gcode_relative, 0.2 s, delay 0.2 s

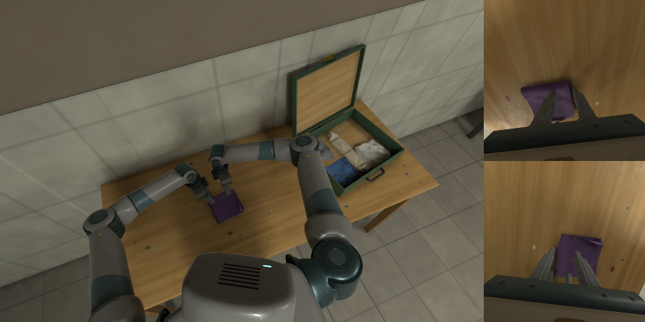R 604 -115 64, -8 0 -100, -100 -3 8, 48. L 600 -30 37, -8 -24 -97, 100 2 -9, 42. Base. Camera 45 -22 1168, 51 -17 -84, -37 -93 -4

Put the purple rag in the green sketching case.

T2 G91 G1 X-1.1 Y0.1 Z-4.5 A-0.1 B0.3 C0.0 S37.5
